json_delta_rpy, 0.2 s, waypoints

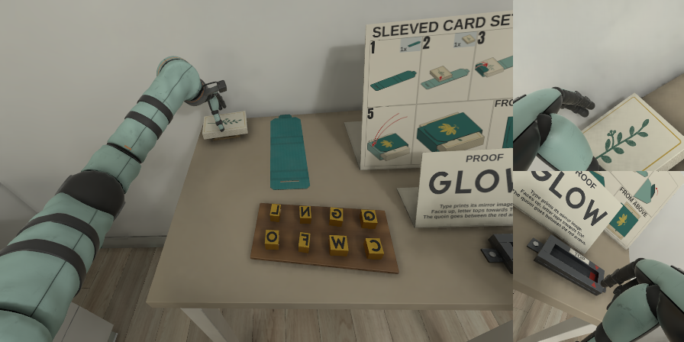R 449 -336 97, 0 0 -100, 100 0 0, 60, tips 13 -10 103, 13 89 104, 5 36 63. L 748 380 53, 11 -24 -97, -91 -43 0, 81, tips 13 18 100, 18 -96 100, 3 -97 102. Base. Head 22 30. Camera 225 33 439, 63 32 -70, 36 -93 -10

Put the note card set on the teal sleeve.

{"right": {"position": {"x": -0.2, "y": 0.2, "z": 0.1}, "grip": 0.76, "thumb": {"thumb_x": -0.2, "thumb_y": 0.2, "thumb_z": 0.1}, "index": {"index_x": 0.3, "index_y": 0.2, "index_z": 0.3}, "middle": {"middle_x": 0.0, "middle_y": 0.0, "middle_z": -0.1}}, "left": {"position": {"x": 4.5, "y": 0.0, "z": -14.3}, "rotation": {"roll": 0.1, "pitch": -0.2, "yaw": 0.1}, "thumb": {"thumb_x": 0.5, "thumb_y": 0.1, "thumb_z": 0.0}, "index": {"index_x": 0.1, "index_y": 0.3, "index_z": 0.2}, "middle": {"middle_x": 0.0, "middle_y": 0.2, "middle_z": 0.1}}}
